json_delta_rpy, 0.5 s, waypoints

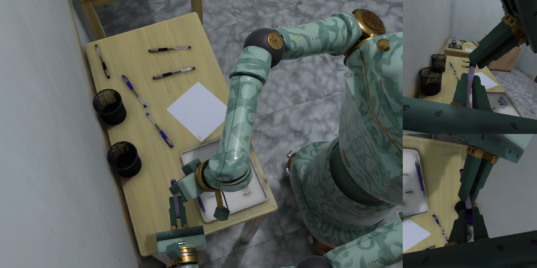R 676 19 234, 56 -17 -81, 79 43 45, 11. L 689 43 199, -9 -99 -7, -99 10 -5, 10. Base. Camera 654 273 1160, -7 -37 -92, -97 25 -3

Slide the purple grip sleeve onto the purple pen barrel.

{"right": {"position": {"x": -0.2, "y": 2.6, "z": -2.0}, "rotation": {"roll": -0.1, "pitch": 0.1, "yaw": 0.3}, "grip": 0.27}, "left": {"position": {"x": 0.2, "y": 0.1, "z": 0.1}, "rotation": {"roll": -0.1, "pitch": 0.0, "yaw": 0.1}, "grip": 0.00}}
